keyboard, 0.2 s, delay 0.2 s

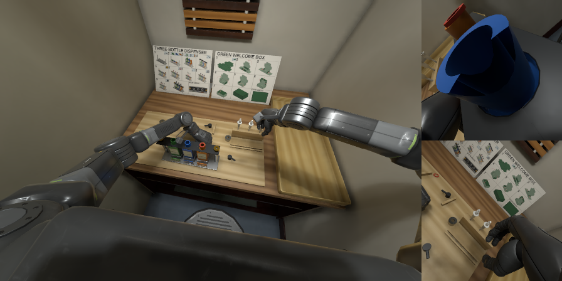R 216 462 373, 0 100 0, -6 0 100, 24, tips 14 28 124, 24 66 125, 6 67 125, -10 41 66, -22 39 59. L -35 684 414, 0 100 0, -96 0 28, 5, tips 17 -32 106, 19 -60 107, 6 -44 66, -10 -42 58, -21 -41 53. Base. Camera 689, 0 82 57, 100 0 0

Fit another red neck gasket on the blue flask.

L> a1 r31 x4 thumb 0 -2 0
